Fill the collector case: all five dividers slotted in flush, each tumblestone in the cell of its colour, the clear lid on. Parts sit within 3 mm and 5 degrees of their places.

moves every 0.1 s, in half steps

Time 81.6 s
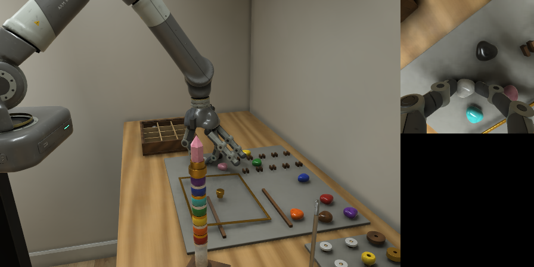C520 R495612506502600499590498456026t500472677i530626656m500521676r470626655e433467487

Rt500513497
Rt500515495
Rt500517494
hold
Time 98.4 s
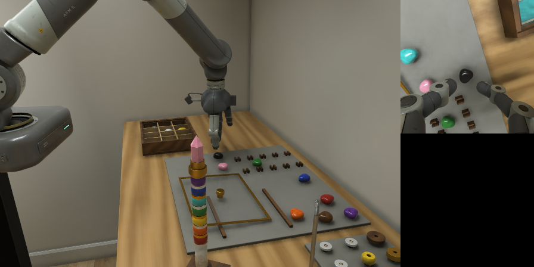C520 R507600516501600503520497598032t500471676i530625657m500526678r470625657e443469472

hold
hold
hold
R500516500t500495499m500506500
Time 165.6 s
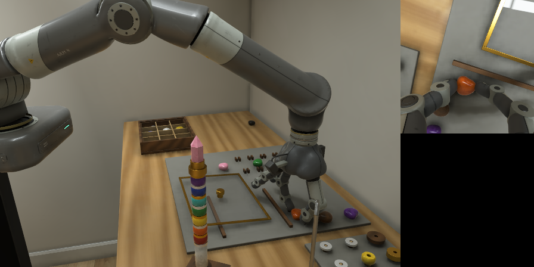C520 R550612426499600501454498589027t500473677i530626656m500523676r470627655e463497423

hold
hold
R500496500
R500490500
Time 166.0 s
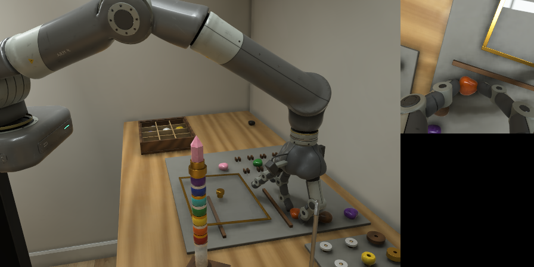C520 R550611426499600502454498589025t500477676i530626656m500526676r470627655e463497423

R498486499
R498486499
R500490500t500488502
Rt500480504
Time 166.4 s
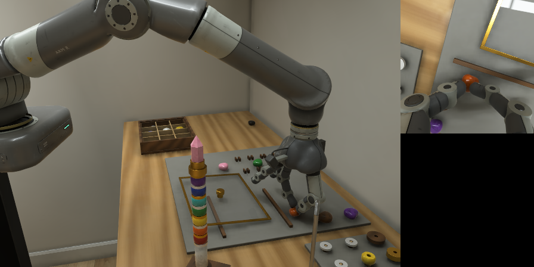C520 R550608426499600502454498589005t500486673i530626656m500514673r470627655e462495423

Rt500478505m500496498
Rt500492502
Rt500502499
Rt500506499
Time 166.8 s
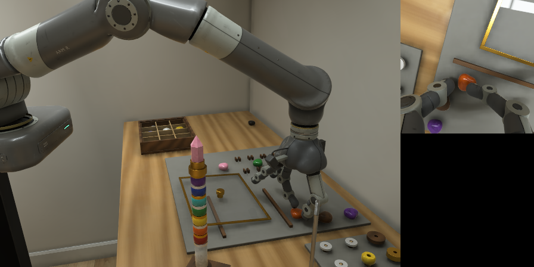C520 R550608426499600501454498589017t500468677i530626656m500508670r470627655e462495423

hold
hold
Rt500502500
hold
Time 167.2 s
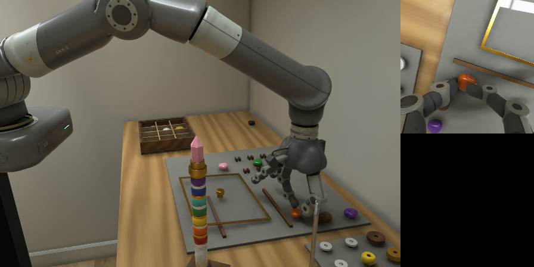C520 R550609426499600501454498589013t500472676i530626656m500508670r470627655e462495423

hold
hold
hold
hold
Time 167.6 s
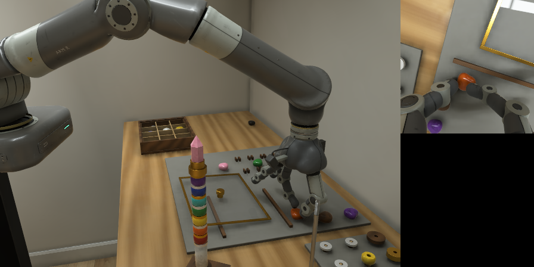C520 R550609426499600501454498589012t500473676i530626656m500508670r470627655e462495423

hold
hold
hold
hold
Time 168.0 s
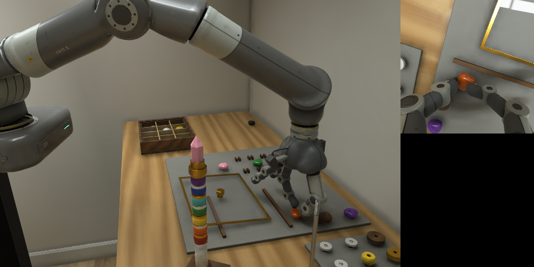C520 R550609426499600501454498589012t500473676i530626656m500508670r470627655e462495423

hold
R500482500t500497500i500499501m500519508r500498502
R500466500500502500500t500491500m500525508
R497462501500508500500
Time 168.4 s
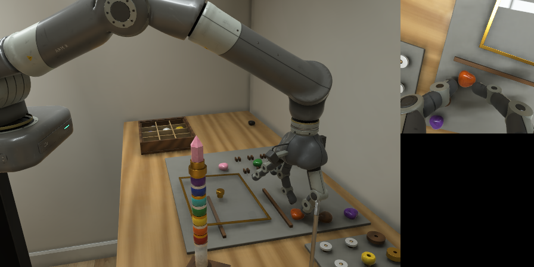C520 R550605426499600501455498589029t500470676i530626656m500523676r470625656e461493424

R497470501498516499500
R497482501498518499500
R497490501499514502500
hold
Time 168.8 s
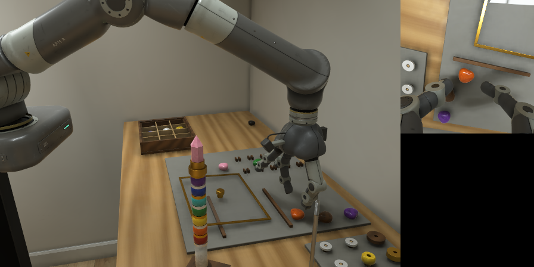C520 R549600426500600501466499594045t500464676i530625657m500533678r470625657e460490425

R502500501500502500500
hold
hold
R500516500
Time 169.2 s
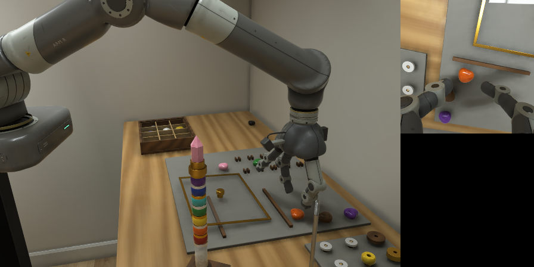C520 R549600426500600501467499594045t500464676i530625657m500533678r470625657e460490425

R500534500
R502544501
R502542501
R500534500
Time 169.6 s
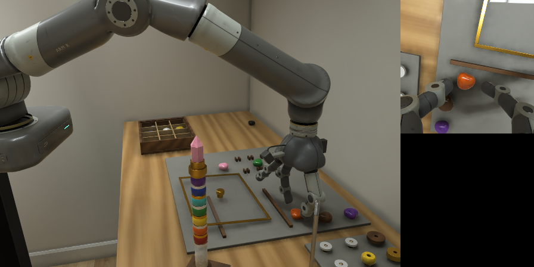C520 R550609426499600501467499594045t500464676i530625657m500533678r470625657e462495425

R498524499
R498514499
hold
hold
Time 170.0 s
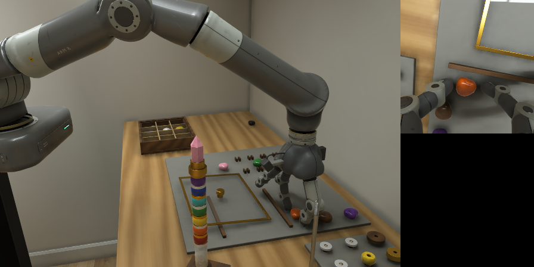C520 R550612426500600500467499594045t500464676i530625657m500533678r470625657e463496424

Rt500505500m500496500
Rt500506500m500495500
hold
Rt500506500m500495500
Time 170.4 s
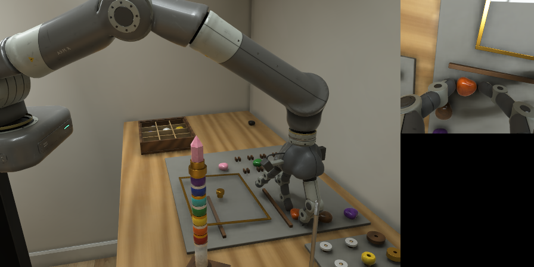C520 R550612426500600500467499594037t500469676i530625657m500529678r470625657e463496424

Rt500506500m500495500
Rt500506500m500495500
Rt500501500m500499500
Rt500503498i500499501m500495498r500499501
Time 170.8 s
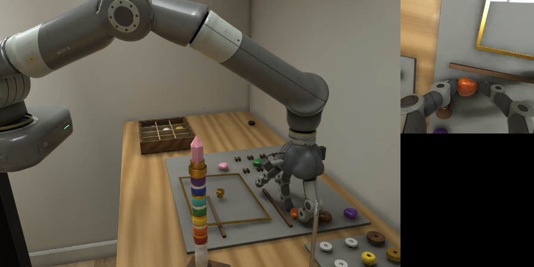C520 R550612426500600500467499594030t500472677i530625657m500526678r470625657e463496424

Rt500506498i500495504m500490497r500493506
Rt500508497i500492507m500488496
Ri500493506r500492506
Rt500508498i500492506r500492506
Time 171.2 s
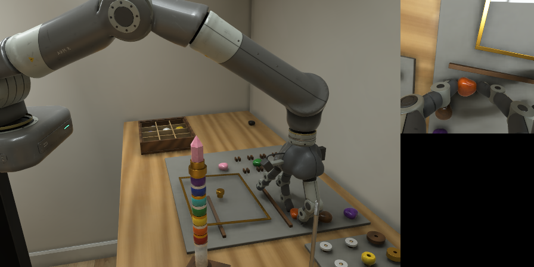C520 R550612426500600501467499594028t500473676i530618663m500525678r470616664e463496424

Ri500492506r500492506
Ri500492506r500492505
Ri500492505m500488497r500492505
R500498500r500492505
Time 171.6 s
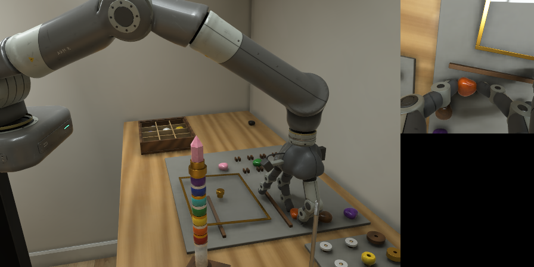C520 R550612426500600501467499594028t500473676i530609669m500525678r470608670e463496424

R500494500i500497502r500492505
R500490500i500495503m500488496r500492504
R500484500
R500482500i500498501r500496502
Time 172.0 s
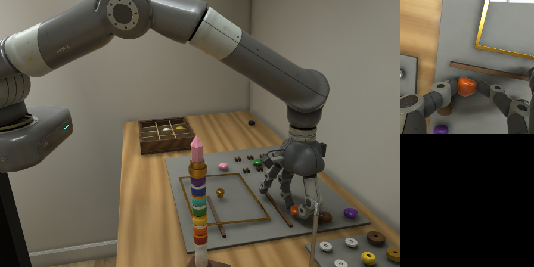C520 R550610426500600501467499594028t500473676i530602673m500525678r470598675e462495425

R500488500i500499500r500496501
hold
Ri500497501
Ri500496502
R500496500
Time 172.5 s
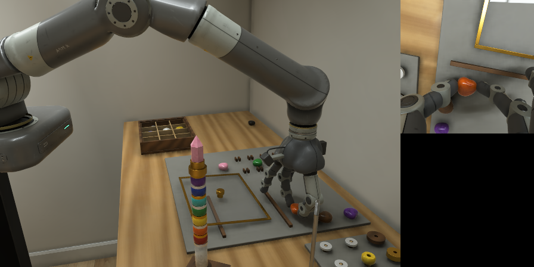C520 R550609426500600501467499594028t500473676i530599675m500525678r470594676e462495425

R497476505i500496502
R491456513500502500500
R471452536500508500500
R451460561500512500500
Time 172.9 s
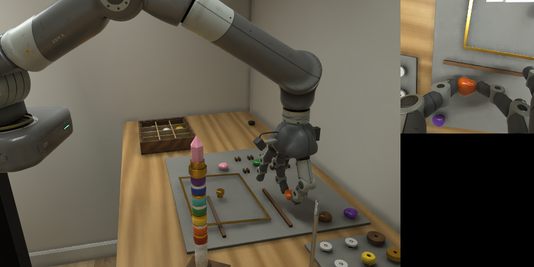C520 R545600432500600501470499596028t500473676i530596676m500525678r470594676e459487426

R441470576500514500500
R437480581499516502500
R437490581499516502500
R436492582502516501500
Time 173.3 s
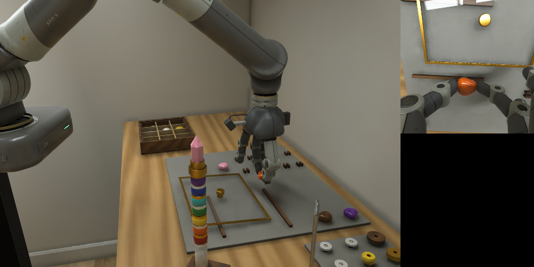C520 R531596450500600500482500598028t500473676i530596676m500525678r470594676e451473434

R434492581502516501500
R436494579499516502500
R436496582499516502500
R436494582502516501500
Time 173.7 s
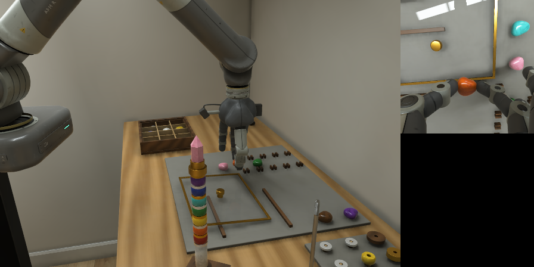C520 R517595468500600500495500600028t500473676i530596676m500525678r470594676e444465443

R436492579502516501500
R436494579502516501500
R436494582500516500500
R437494581499516502500
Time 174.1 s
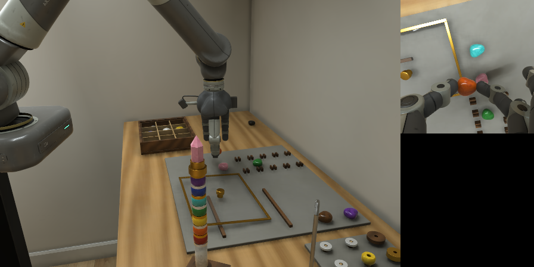C520 R502594487501600500508500600028t500473676i530596676m500525678r470594676e437459453

R437494581501516503500
R437494581502516501500
R436494579500516500500
R434492581500514500500
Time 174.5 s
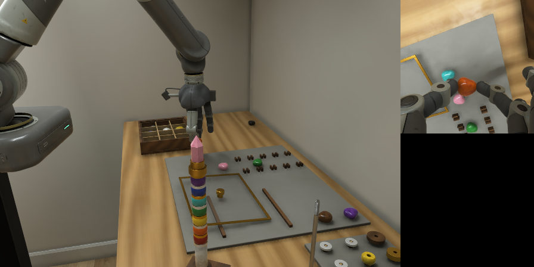C520 R490593502500600500519500598028t500473676i530596676m500525678r470594676e431455462

R436494582502514501500
R437494581502516501500
R436494579502516501500
R434494581500516500500
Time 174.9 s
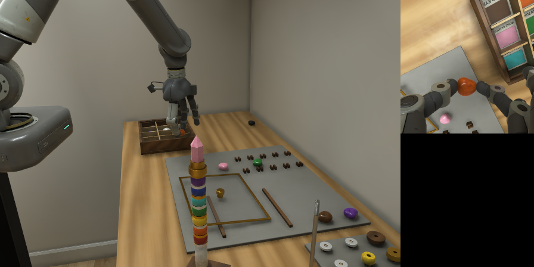C520 R474591523500600501533499595028t500473676i530596676m500525678r470594676e425453471

R434494581500516500500
R437494581502516501500
R437496581502516501500
R437496581500516500500
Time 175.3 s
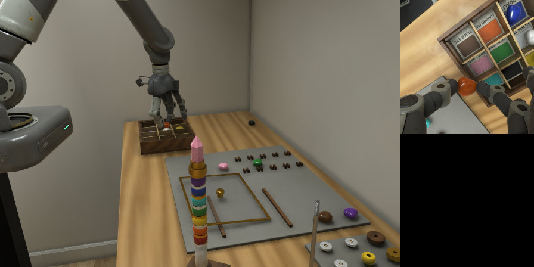C520 R459590541500600500545499589028t500473676i530596676m500525678r470594676e419453480

R436500582500516500500
R437510578502514501500
R447526566502512501500
R460538550500510500500
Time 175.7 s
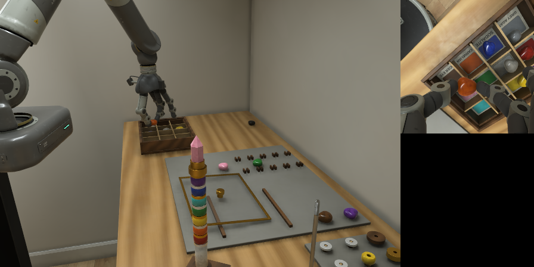C520 R447594558500600500554500584028t500473676i530596676m500525678r470594676e416457491

R478538529
R492532509
R501518498
hold
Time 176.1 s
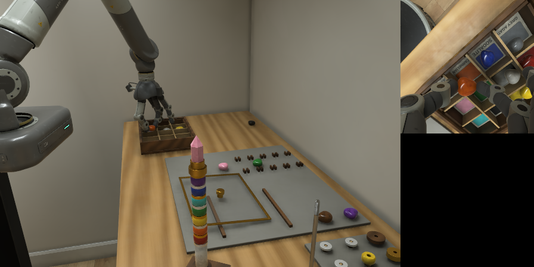C520 R445600560500600500555500584028t500473676i530596676m500525678r470594676e416461496

hold
hold
R494508501500502500500
R492518502
R494522501
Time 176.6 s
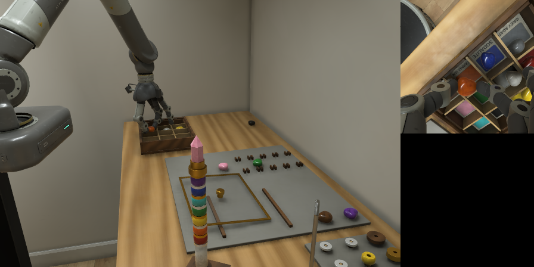C520 R444602560500600500556500583028t500473676i530596676m500525678r470594676e417462497

R498520499
R500512500
hold
hold
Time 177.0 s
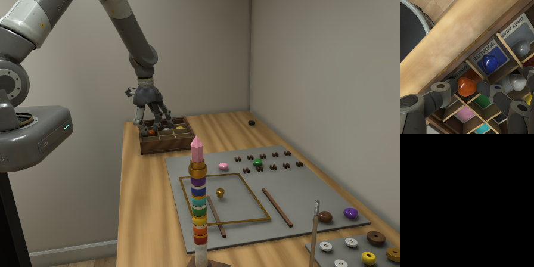C520 R443605560500600500556500583028t500473676i530596676m500525678r470594676e417463498

hold
Rt500504499i500499500m500494498
Rt500501500i500501500m500499500
Rt500498500i500501500m500501500
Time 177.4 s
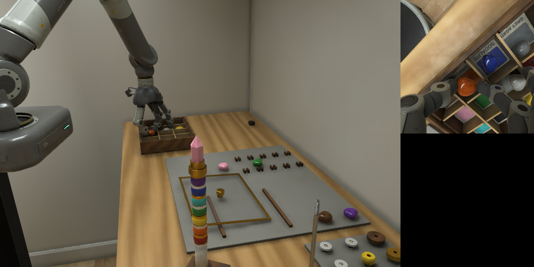C520 R443605560500600500556500583029t500473676i530595676m500525678r470594676e417463498

Rt500497500m500502500
Ri500499500
Ri500501499r500502499
Rt500498500i500503498r500504498
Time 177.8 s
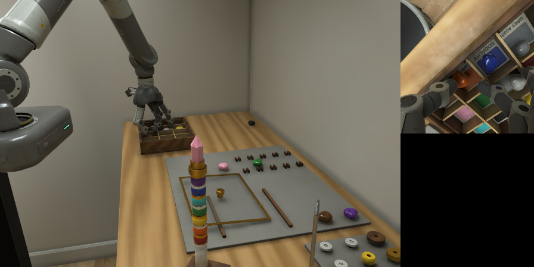C520 R444605560500600500556500583032t500472676i530596676m500527678r470594676e417463498

hold
Rt500498500
Rt500498500r500501500
Rm500501500
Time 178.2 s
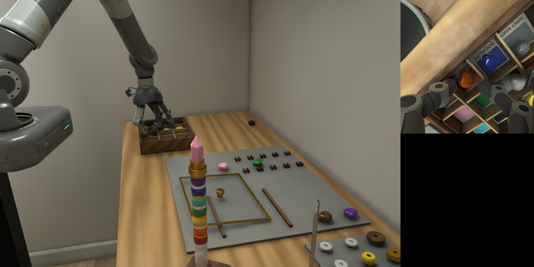C520 R444605560500600500556500583033t500471676i530599674m500527678r470598674e417463498

hold
hold
Rt500498501m500502500
hold
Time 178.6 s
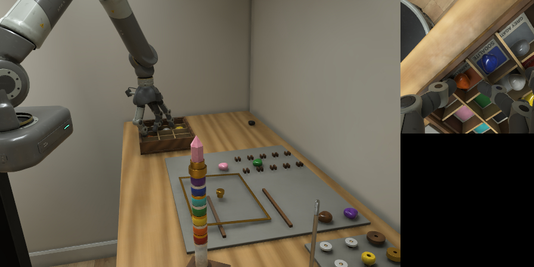C520 R443605560500600500556500583034t500470676i530599674m500527678r470598674e417463498

hold
hold
Rt500497500m500503500
Rt500496500
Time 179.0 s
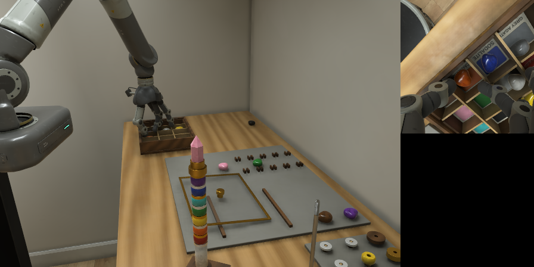C520 R443605560500600500556500583035t500470676i530599674m500528678r470598674e417463498

Rm500504500
hold
Rm500504501
hold
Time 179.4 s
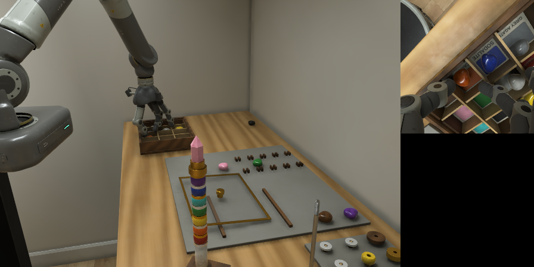C520 R443605560500600500556500583036t500469675i530599674m500528677r470598674e417463498

hold
Rm500504502
Rt500497501
hold
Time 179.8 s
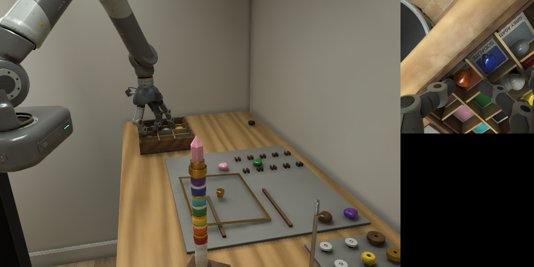C520 R443605560500600500556500583037t500469675i530599674m500529678r470598674e417463498

Rt500497501
Rt500494501i500510495m500507501r500510495
Ri500516490r500518490
Ri500516489m500508501r500519488
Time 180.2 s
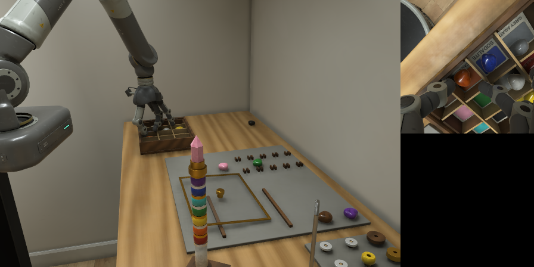C520 R444605560500600500556500583037t500468676i530608670m500529678r470607670e417463498

Rt500494501i500514490m500508502r500515489
Rt500494501i500511492m500509502r500510492
Rt500493501i500507494
Rm500509502r500503497
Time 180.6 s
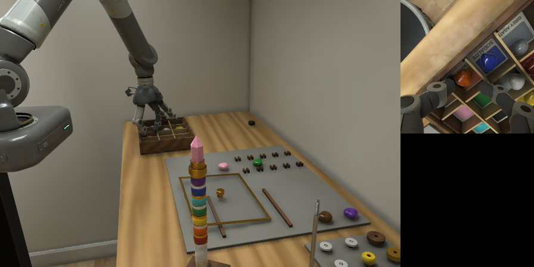C520 R444604560500600500556500583038t500468676i530623659m500529678r470623658e417463498

Ri500503497m500510502
Rt500493501r500501499
Rm500511502
hold
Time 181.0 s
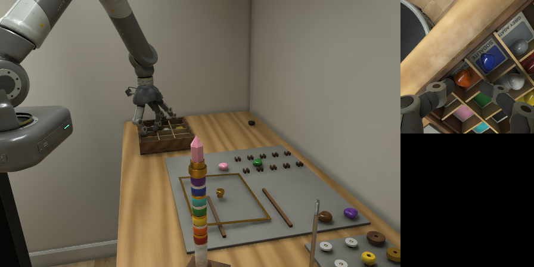C520 R443604560500600500556500583039t500467676i530622660m500529678r470624657e417463498

Ri500504496m500511502
Rm500511502
Rm500512502
hold
